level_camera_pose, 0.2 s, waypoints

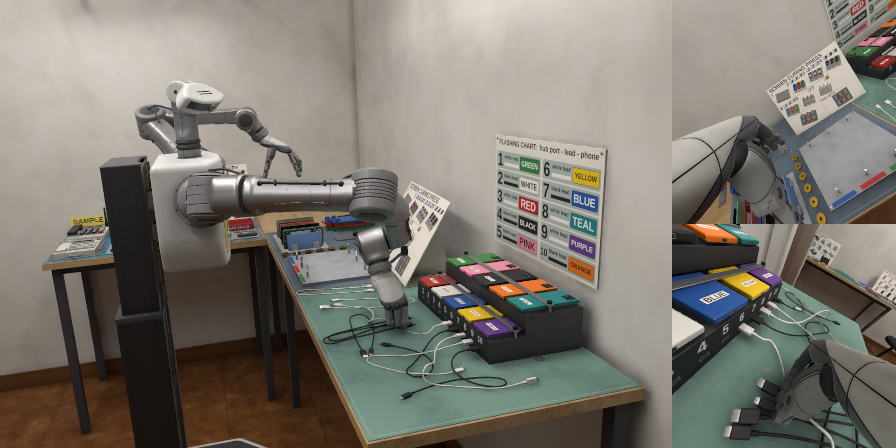R 138 629 1373, 11 98 15, 22 12 -97, 0, tips 19 45 122, 19 59 123, 7 47 74, -11 44 66. L -211 301 1992, 0 100 0, -97 0 -24, 104, tips 9 10 133, 25 -112 135, 6 -113 135, -11 -113 131. Base. Camera 633, -1 24 97, 100 5 0
R534657593511598515522512403000t500500500i500500500m500500500r500500500 L447575748500600500403500476104t500500500i500500500m500500500r500500500 B500500500

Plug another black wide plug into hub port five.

R534656593511598515522513403000t501507497i501494497m500500498r500501498
